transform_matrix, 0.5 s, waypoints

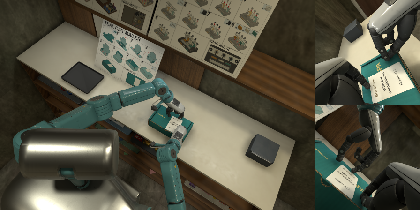R 534 -96 873, 43 1 -90, 90 0 43, 0, tips 14 49 121, 18 56 127, 6 45 63. L 599 -20 883, -2 6 -100, -34 94 6, 21, tips 15 -23 124, 14 -74 126, 7 -44 74. Base. Camera 21 -230 1945, 47 25 -85, 54 -84 5
right matrix: -0.005 0.903 0.430 0.534 1.000 0.001 0.010 -0.096 0.008 0.430 -0.903 0.873; gripper: 0.000; thumb: 0.014 0.049 0.121; index: 0.018 0.056 0.127; middle: 0.006 0.045 0.063
left matrix: -0.940 -0.341 -0.021 0.599 -0.342 0.938 0.056 -0.020 0.001 0.060 -0.998 0.883; gripper: 0.021; thumb: 0.015 -0.023 0.124; index: 0.014 -0.074 0.126; middle: 0.007 -0.044 0.074
base: 0.000 0.000 0.000

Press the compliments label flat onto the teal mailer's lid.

right matrix: -0.004 0.906 0.423 0.531 1.000 0.001 0.007 -0.110 0.006 0.423 -0.906 0.898; gripper: 0.047; thumb: 0.016 0.002 0.124; index: 0.016 0.085 0.126; middle: 0.006 0.043 0.075
left matrix: -0.937 -0.348 -0.030 0.577 -0.350 0.934 0.078 -0.020 0.000 0.083 -0.997 0.892; gripper: 0.022; thumb: 0.015 -0.022 0.124; index: 0.014 -0.072 0.126; middle: 0.006 -0.044 0.074
